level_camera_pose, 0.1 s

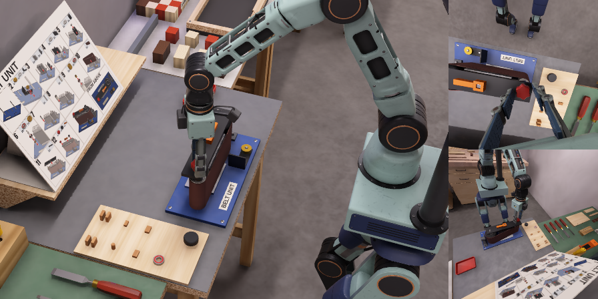R -22 1234 1189, 0 100 0, 15 0 -99, 47. Base. Camera 1400, 2 71 71, 100 -3 0
R495808547500600500515500401047 B500500500

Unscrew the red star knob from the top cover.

R495808547500600500464500407047
